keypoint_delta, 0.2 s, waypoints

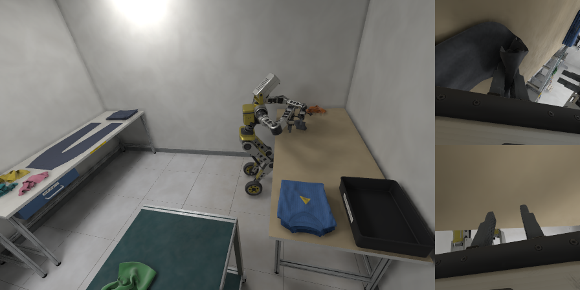R 546 982 1662, 0 100 0, -9 0 -100, 42. L 737 1066 1894, -33 61 -72, -26 -79 -56, 10. Base. Camera 1913, -7 54 84, 99 13 0

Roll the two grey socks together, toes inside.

R500500500 L500510507506502500503495495 B500500500
